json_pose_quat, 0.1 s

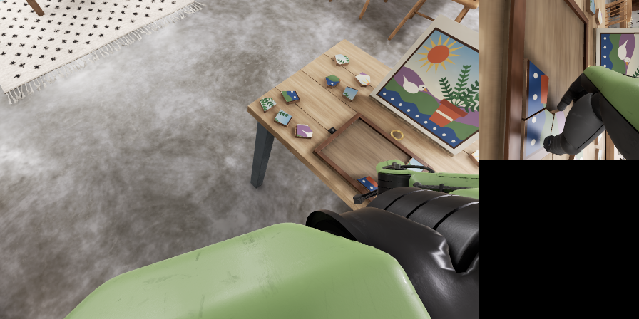R 190 -505 35, -38 -48 -79, 89 -42 -17, 27, tips 15 17 124, 15 76 125, 6 43 74, -10 40 66. Base. Head -17 64. Camera 109 -19 683, 42 -13 -90, -30 -95 0
{"arm": {"position": [0.190, -0.505, 0.035], "rotation": [0.098, 0.785, 0.530, -0.306], "gripper": 0.027, "thumb": [0.015, 0.017, 0.124], "index": [0.015, 0.076, 0.125], "middle": [0.006, 0.043, 0.074], "ring": [-0.010, 0.040, 0.066]}, "base": [0.000, 0.000, 0.000], "head": [-0.302, 1.121]}

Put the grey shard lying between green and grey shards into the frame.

{"arm": {"position": [0.188, -0.505, 0.035], "rotation": [0.098, 0.786, 0.528, -0.306], "gripper": 0.028, "thumb": [0.015, 0.018, 0.124], "index": [0.015, 0.075, 0.126], "middle": [0.006, 0.044, 0.073]}, "base": [0.000, 0.000, 0.001], "head": [-0.303, 1.121]}
